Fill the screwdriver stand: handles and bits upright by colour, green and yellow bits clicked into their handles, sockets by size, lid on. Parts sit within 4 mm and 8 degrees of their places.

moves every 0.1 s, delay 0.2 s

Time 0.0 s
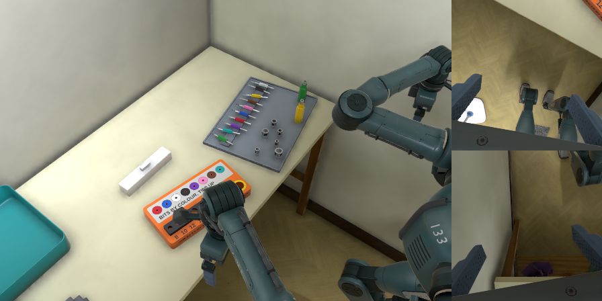C549 R645720474500600500460500409110e581678437 L500704349499600501542500591110e535660284

hold
B505501496
B516503486
B531506474
B544508463
B553509456
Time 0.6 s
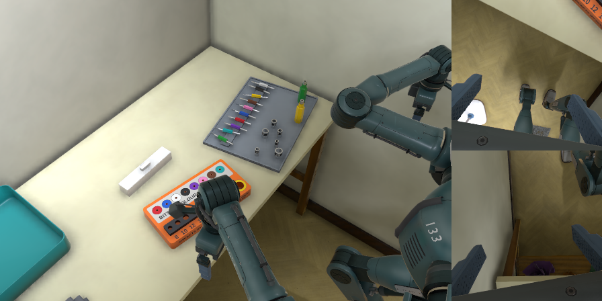C549 R644720475499600501457500410110e580678439 L496704354499600501544500590110e531660286

B555509454
B550509458
B540508466
B527505477
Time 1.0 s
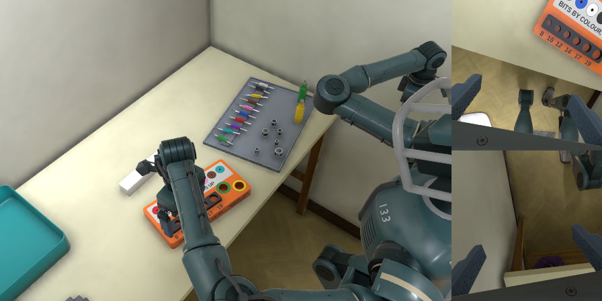C549 R638721480500600500446500416110e570678452 L475704380500600501555500583110e503660306

B512502489
hold
hold
hold
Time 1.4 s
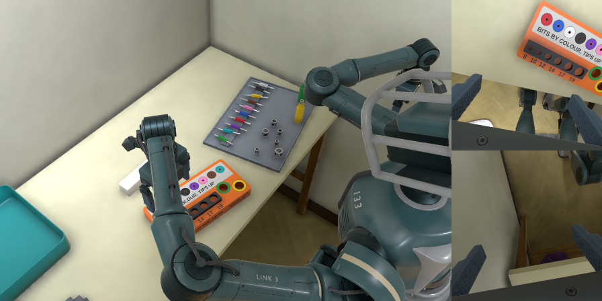C549 R636721482500600500441500419110e565678460 L467704392500600500560500580110e488660320

hold
hold
hold
hold
R503500499499501499500
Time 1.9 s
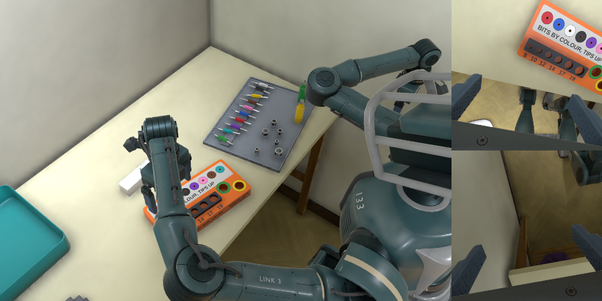C549 R636720482500600500441500419110e566678460 L468704391500600501560500580110e488660320

R507499496498502498500
R512497493497502496500e505509508
R517495490495503494500e506514511
R522493487493505493500e508514514
R525490483492507491500e512517516
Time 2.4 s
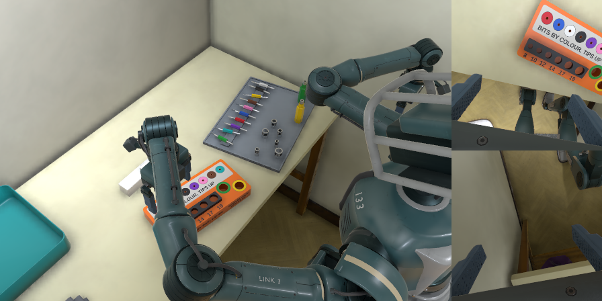C549 R639720480503600498439500421110e567679461 L468704391500600501560500580110e488660320

R528487479491508489500e515522518
R529482475489510488500e518523520
R529477472488512487500e523527522
R526472469487513485500e527529521
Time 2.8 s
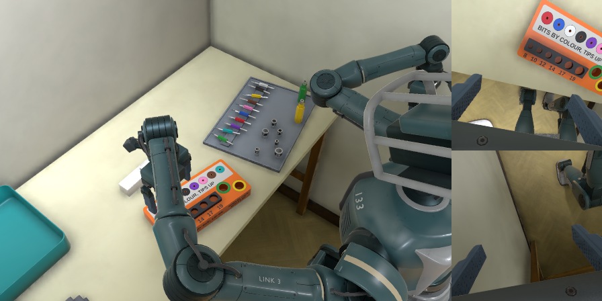C549 R650716473516598485432500427110e572687468 L468704391500600501560500580110e488660320

R522466466486515484500e532530521
R516460464486517482500e537531520
R508456463486520481500e540531518
R497453464486522480500e546530516
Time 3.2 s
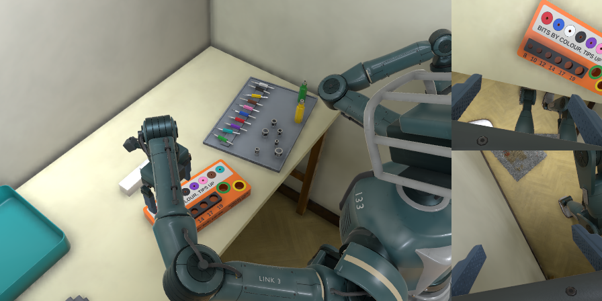C549 R662703460531588463419504442110e583699478 L468704391500600501560500580110e488660320

R486452467487523479500e552528514
R477454472488523479500e555526511
R472460478487521481500e558522507
R474468486486515486500e561519502
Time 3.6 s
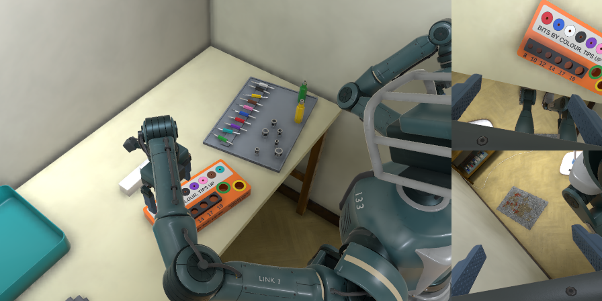C549 R661683444538567436408522467110e603712485 L468704391500600501560500580110e488660320

R479474493485510492500e561514499
R483477498484506497500e561507495
R483478500484504500500e557500494
R481479501485505502500e555492492
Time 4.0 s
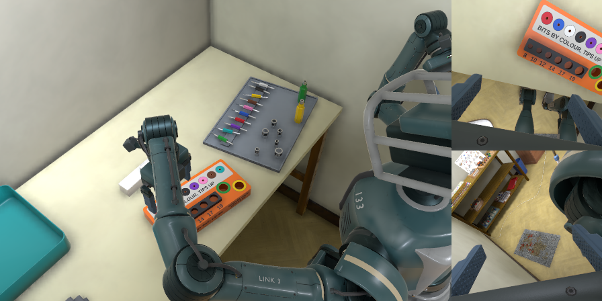C549 R650668438534544417409538483110e629719487 L468704391500600501560500580110e488660320

R478481503487506502500e551485492
R475484504489505502500e546478492
R472487505490505502500e541473492
R470490506492505502500e534469493
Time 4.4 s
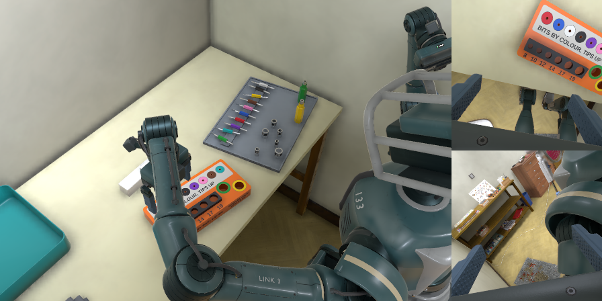C549 R642659438527524407407533482110e653717484 L468704391500600501560500580110e488660320

R469494507493505502500e526465494
R468498507495505501500e520462495
R501500500500500500500
hold
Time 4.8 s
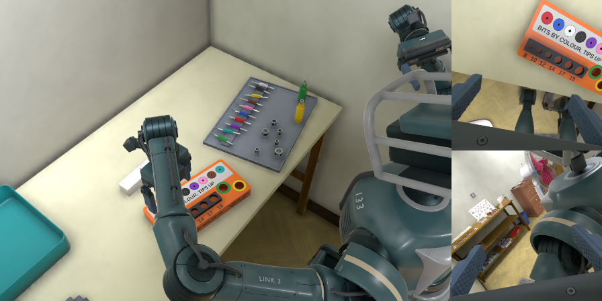C549 R629655441520512403406529484110e668704481 L468704391500600501560500580110e488660320

hold
hold
hold
hold
B500504500
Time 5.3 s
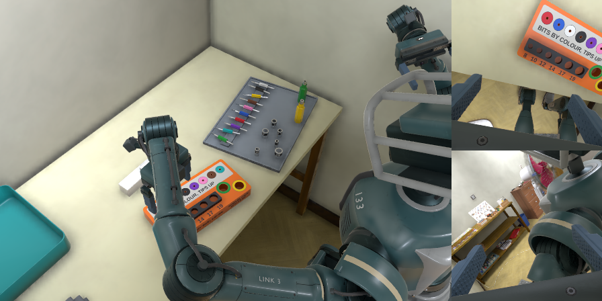C549 R629655441520512403406529484110e667704481 L468704391500600501560500580110e488660320

B501511500
B501518500
L499500499 B501522500
B501521500
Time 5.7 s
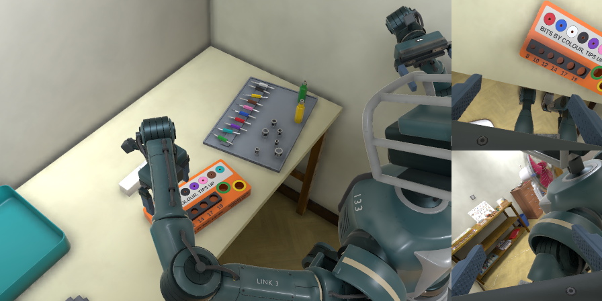C549 R628655439520512403406529484110e666704480 L466704389499600501560500580110e487660318

B501514499
hold
hold
hold
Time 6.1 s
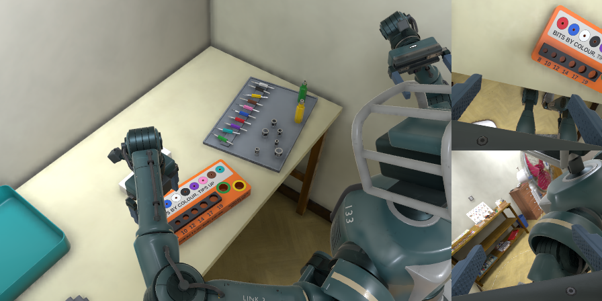C549 R622655432520512403406529485110e661704473 L461704383500600501560499580110e481660312

hold
hold
hold
R494501503499502501460 L497500496500499500500
R487502507499505502460 L493500491500497500500
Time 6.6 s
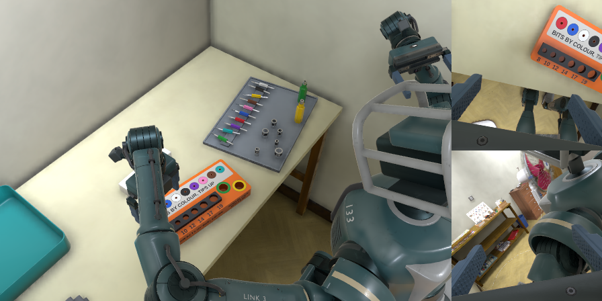C549 R623655433520512403406529485110e661704473 L461704384500600501560500580110e482660312

R475504513498509503460 L488500482500495500500
R463507519498513504460 L484500474500492500500
R455511524499515504460 L480500467500490500500
R453513526500516504465e507473500 L479500464500490500500
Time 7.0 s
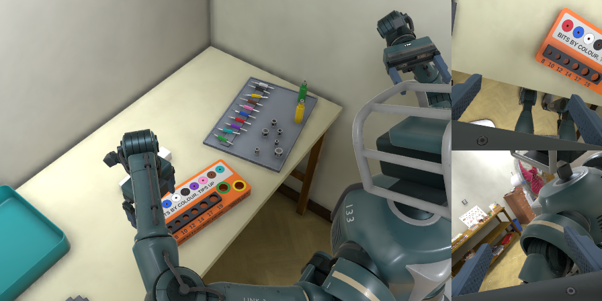C549 R617656436512510401404526491087e661703474 L458704379499600501557500582110e481661309

R457514525500515503500e511461497 L483500468500491500500e503504478
R462515523501513502500e513440491 L488500474500493500500e504501481
R463517523503512501500e504431491 L491500479500494500500
R459521525505513500500e491445496 L493500484500495500500
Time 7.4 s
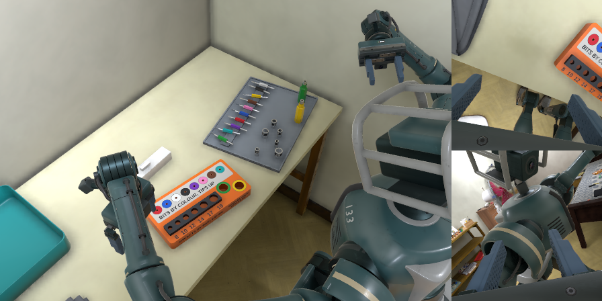C549 R598661447489509401403521512051e664692473 L450704365500600501544499590110e482664298

R456526527506514500500e480460502 L495500490
R457529529507513499500 L498500496499499500500
R459531529509512498500
R461533530510512498500 L500500500
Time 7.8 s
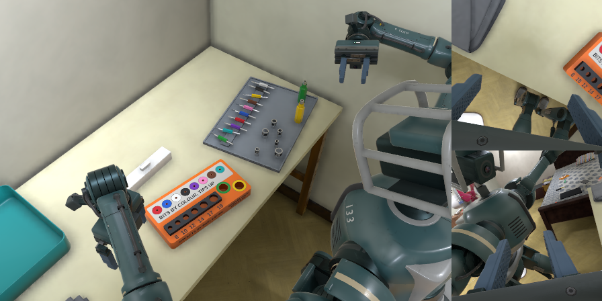C549 R580670457470515406407519532043e661667471 L447704358499600501538499593110e484664293

R464536531512512497500
R468538531513511495500 L500500500
R472540532515509494500
R476540533516508493500
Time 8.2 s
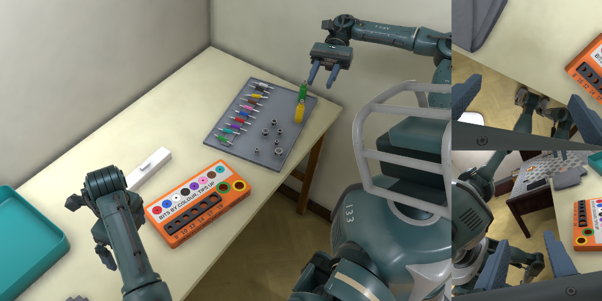C549 R563685470456529415415516550043e649659474 L447704357499600500537500593110e484664293

R481539534516507492500
R487537534516506492500
R492535534517505491500e476494501
R497533533517504490500e477493500
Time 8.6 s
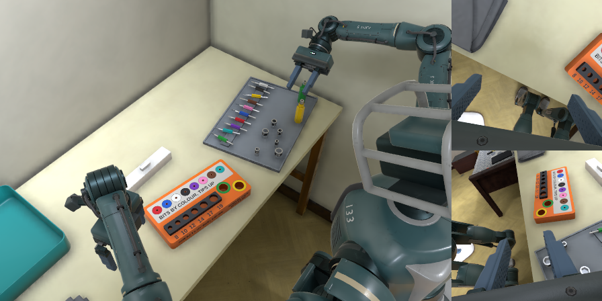C549 R553702485451552430423512563043e636656477 L447704357499600500537500593110e484664293

R501530533516503490500e478496500
R505528534516502490500
R508524534516502489500
R512521534515501489500
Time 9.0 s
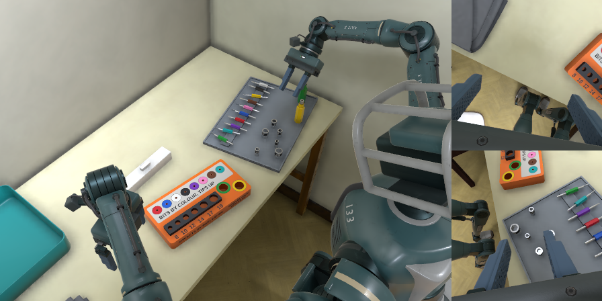C549 R551717499456574448428506569043e626654477 L447704357499600500538500593110e483664293

R515518534515501488500
R518515535515501488500
R520510534515500488500e491502501
R523507534514500487500e495504502
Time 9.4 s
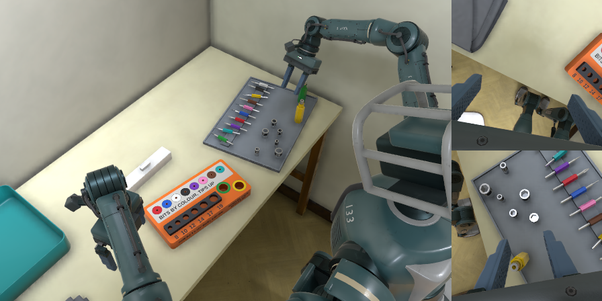C549 R556726514470590468430502571043e618654477 L447704357499600500538500593110e484664293

R524504533513501487500e495504502
R524501531512501487500e494502500
R522499526511500489500e497502501
R516498518508500492500e499502501
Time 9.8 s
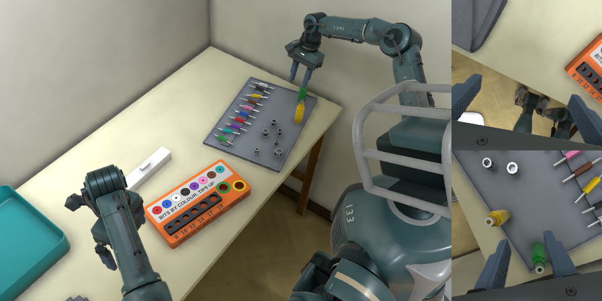C549 R565730529487598488431500572043e615655478 L447704357499600500538500593110e484664293

R510498511504500496500
hold
hold
hold
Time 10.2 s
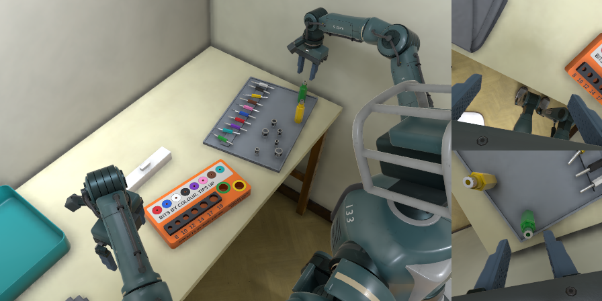C549 R573729538500600500431500572043e614656478 L447704357499600500537500593110e483664293

R500508501501502500500
R500517501501503500500
R501523501
R500525500500501500500
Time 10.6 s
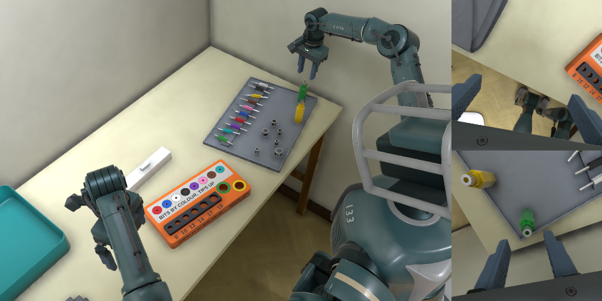C549 R573730538500600500431500573043e614656478 L447704357499600500538500593110e483664293

R500525500
R500524500
R500521500
R500517500
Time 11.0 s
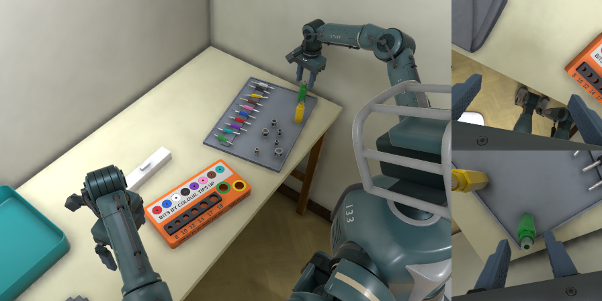C549 R573741538500600501433500574043e613661480 L447704357499600500538500593110e484664293

R500510500
hold
hold
R500500500500500500460
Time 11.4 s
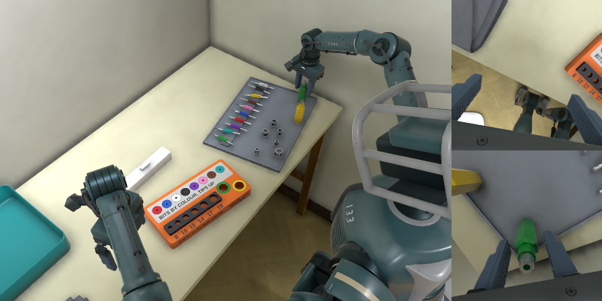C549 R573748538500600501433500574043e612664481 L447704357499600500538500593110e484664293

R500500500500500500460
R500500500500500500462
hold
hold
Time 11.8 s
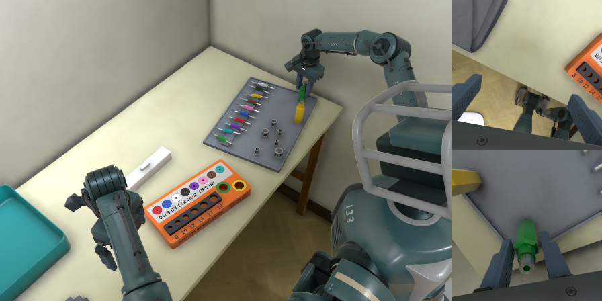C549 R573748538500600501433500574029e612664481 L447704357499600500538500593110e483664293

hold
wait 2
R500494500
R500487500
R500480500
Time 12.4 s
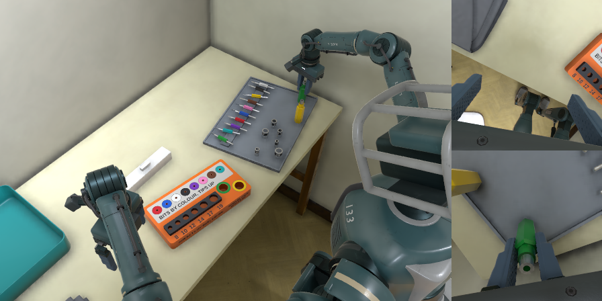C549 R573748538500600501433500574023e612664481 L447704357499600500538500593110e483664293

R500476500
R500479500
R500485500
R500492500
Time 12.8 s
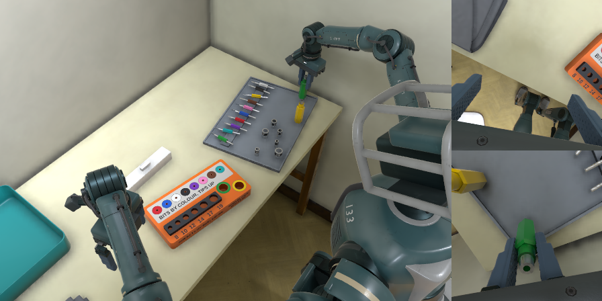C549 R573741538500600501433499574023e613661480 L447704357499600500538500593110e483664293

hold
hold
hold
B500502500
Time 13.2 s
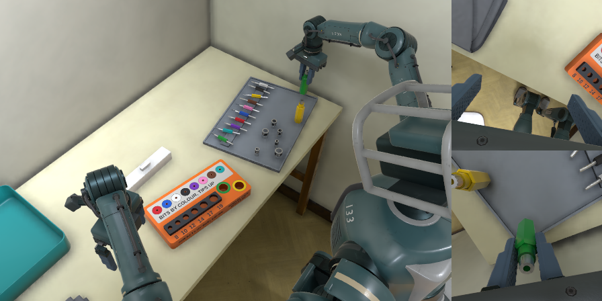C549 R573736538500600501433500574023e614659479 L447704357499600500538500593110e483664293

B500509500
B500517500
B500522500
B500521500
B500514500
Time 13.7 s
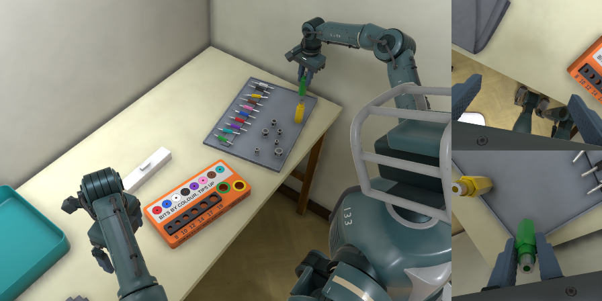C549 R571737535500600500433500574023e612659476 L445704355499600500538500593110e481664291

hold
hold
R500495501 B500500500
R500487500
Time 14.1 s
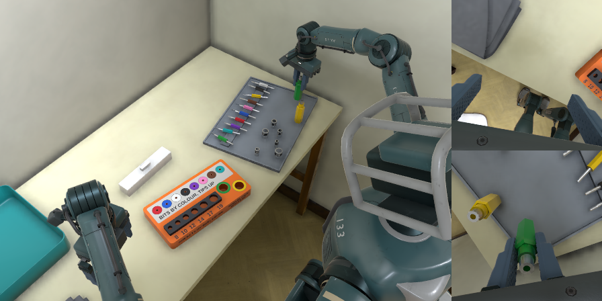C549 R567736530500600501433499574023e608659471 L441704349500600501537500593110e477664285

R499480499
R500478500
R501480500
R500485500
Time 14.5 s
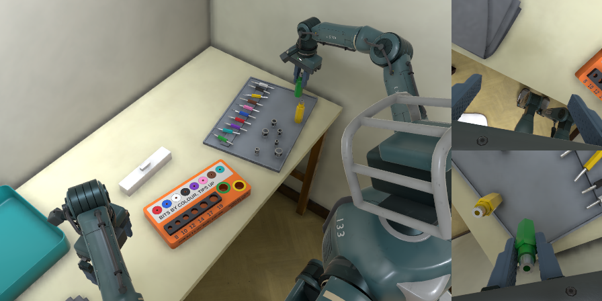C549 R567732530500600501433499574023e608657470 L441704349500600500537500593110e477664285

R500492500
hold
hold
hold
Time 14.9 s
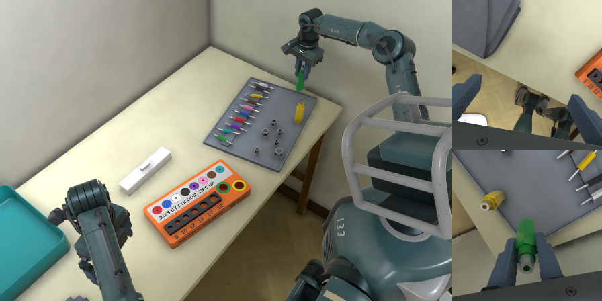C549 R567725530500600501433500574023e608655469 L441704349499600500537500593110e477664285

B500502500
B500509500
B500517500
B500522500
B500521500
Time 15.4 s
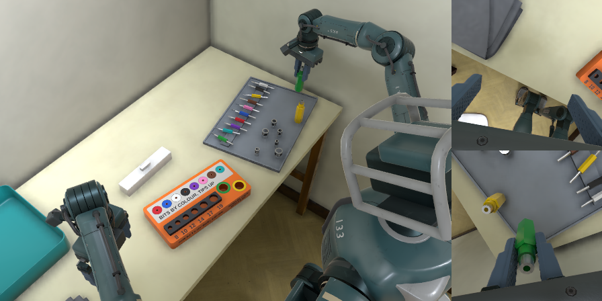C549 R566726528500600500433500574023e608655468 L440704348499600500538500593110e477664284

B500514500
hold
hold
B500500500
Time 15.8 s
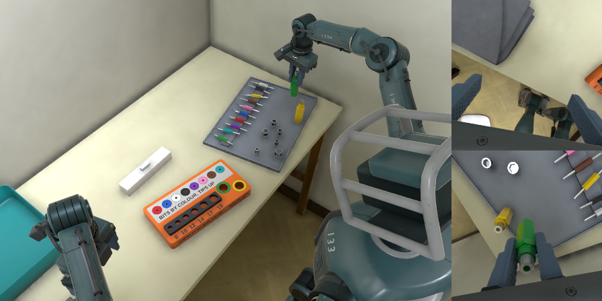C549 R561725522500600501433499574023e603655461 L435704341500600501537500593110e472664278

B504497500
B513490500
B523482500
B527477500
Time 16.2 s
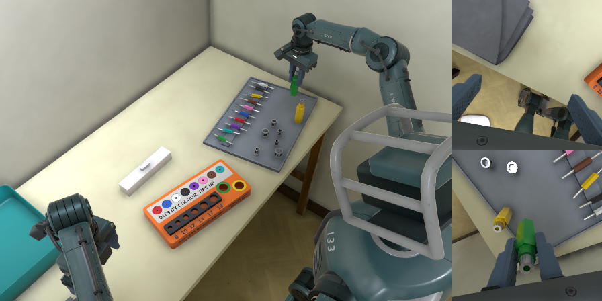C549 R561725523500600501433499574023e602655462 L435704342499600501537499593110e471664278

B525479500
B517486500
hold
hold
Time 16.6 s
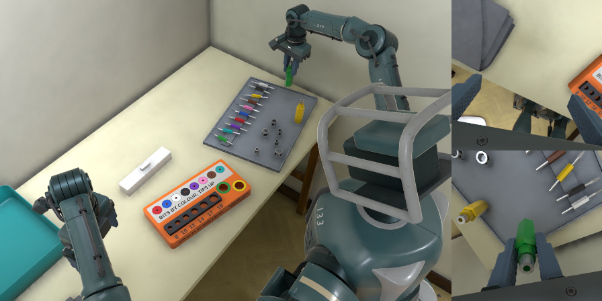C549 R558726537500600500433500574023e599655475 L431704357499600500538500593110e468664291

hold
hold
hold
hold
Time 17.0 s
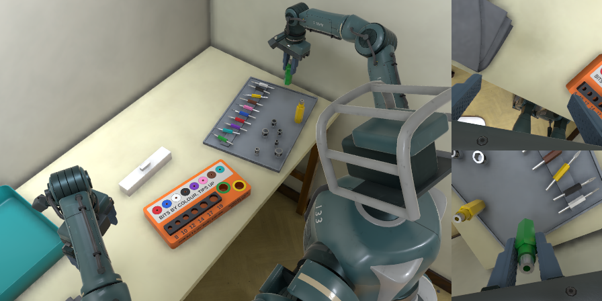C549 R557725538500600501433499574023e599655477 L431704357499600500537500593110e468664293

R500494499501500500500
R501487498503500500500e509493498
R506479492507500499500e524484493
R512476483511501499500e539476487
